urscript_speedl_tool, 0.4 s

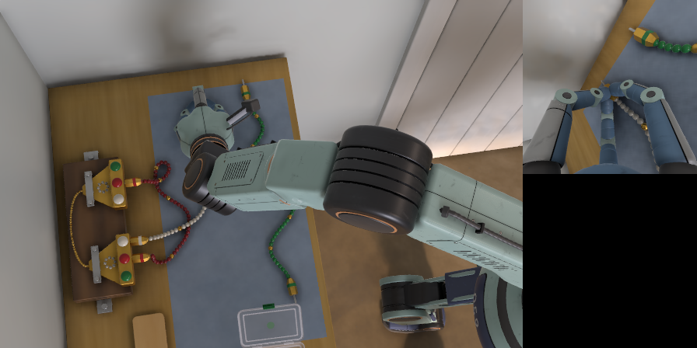R -95 1286 522, -14 64 75, 11 77 -63, 3, tips 0 -7 141, 11 1 143, -10 1 143. Base. Camera 1299, 1 96 30, 100 -1 0

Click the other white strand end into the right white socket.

speedl(in_tool([0.000, -0.021, -0.019, 0.00, 0.00, 0.00]), a=5)
rq_move(236)
set_thumb([0.000, 0.000, 0.000])
set_index([-0.002, 0.003, 0.000])
set_middle([0.000, 0.000, 0.000])
set_base([0.000, 0.000, 0.000])
